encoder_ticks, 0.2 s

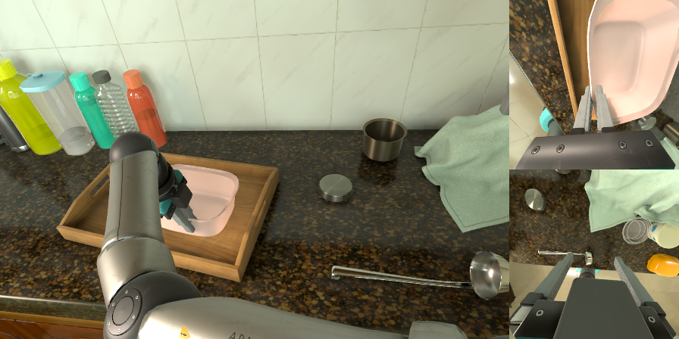R joints 110 16 -95 72 -72 97 -124, 461 -26 314, 0 0 -100, 0 -100 0, 80. L joints 28 68 -14 60 76 -83 -122, 385 553 95, 21 -9 -97, 96 -15 23, 7. Torso joints 301. Camera -19 311 609, 73 17 -66, 14 -99 -10
3304,2228,969,2862,1233,3151,639,80,2361,2825,1885,2735,2909,1099,661,7,301

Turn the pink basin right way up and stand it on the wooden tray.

3304,2228,969,2862,1233,3151,639,80,2363,2811,1872,2725,2890,1108,674,6,301
